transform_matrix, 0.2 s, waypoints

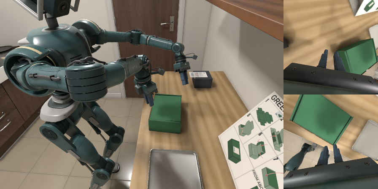R 432 -59 944, 16 7 -99, 66 -74 6, 17. L 611 213 895, 25 -46 -85, -54 -80 28, 20. Base. Camera 522 -664 1417, -17 80 -57, 99 16 -6
right matrix: 0.730 0.665 0.160 0.432 0.664 -0.745 0.065 -0.059 0.162 0.058 -0.985 0.944; gripper: 0.017
left matrix: 0.806 -0.538 0.248 0.611 -0.389 -0.796 -0.463 0.213 0.447 0.277 -0.851 0.895; gripper: 0.020
base: 0.000 0.000 0.000

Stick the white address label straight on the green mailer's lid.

right matrix: 0.860 0.500 0.102 0.436 0.487 -0.864 0.127 -0.090 0.152 -0.060 -0.987 0.954
left matrix: 0.661 -0.641 0.390 0.609 -0.526 -0.767 -0.368 0.238 0.535 0.039 -0.844 0.890; gripper: 0.022
